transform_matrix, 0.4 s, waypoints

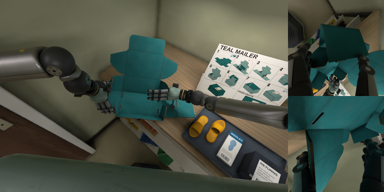R 578 -12 919, 30 94 -18, -84 35 42, 126, tips 0 -82 141, 23 79 144, 0 80 143, -23 80 143. L 453 218 986, 40 -9 -91, 91 16 39, 126, tips 0 70 147, 23 -74 146, 0 -74 146, -23 -75 147. Base. Head 6 54. Camera 127 8 1481, 58 6 -82, 10 -99 0
right matrix: -0.459 -0.836 0.301 0.578 -0.028 0.352 0.936 -0.012 -0.888 0.421 -0.185 0.919; gripper: 0.126; thumb: 0.000 -0.082 0.141; index: 0.023 0.079 0.144; middle: 0.000 0.080 0.143; ring: -0.023 0.080 0.143
left matrix: -0.112 0.908 0.403 0.453 0.982 0.163 -0.093 0.218 -0.150 0.386 -0.910 0.986; gripper: 0.126; thumb: 0.000 0.070 0.147; index: 0.023 -0.074 0.146; middle: 0.000 -0.074 0.146; ring: -0.023 -0.075 0.147
base: 0.000 0.000 0.000
head: 0.100 0.951

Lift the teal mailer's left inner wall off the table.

right matrix: -0.459 -0.836 0.302 0.579 -0.027 0.353 0.935 -0.013 -0.888 0.421 -0.184 0.918; thumb: 0.000 -0.081 0.142; index: 0.023 0.079 0.143; ring: -0.023 0.080 0.144
left matrix: 0.183 0.919 0.349 0.462 0.983 -0.168 -0.073 0.162 -0.008 0.356 -0.934 0.998; thumb: 0.000 0.076 0.145; index: 0.023 -0.073 0.147; middle: 0.000 -0.074 0.147; ring: -0.023 -0.074 0.147
head: 0.098 0.950
